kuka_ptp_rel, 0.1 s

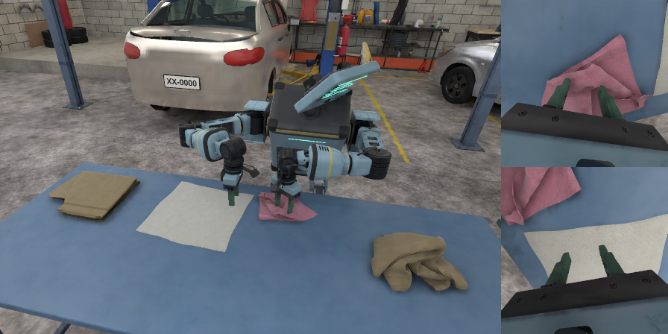R joints 128 47 -81 103 -84 100 -34, 521 -240 899, -1 1 -100, 100 1 -1, 54. L joints 130 4 -89 87 96 -92 47, 482 -52 861, -1 0 -100, -58 -82 1, 52. Torso joints 293. Base. Camera 1420 2 1588, -84 -17 -51, -21 98 2

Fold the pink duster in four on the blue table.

L: PTP_REL {A1 -0.45, A2 0.09, A3 -0.27, A4 0.19, A5 -0.43, A6 0.34, A7 0.06}
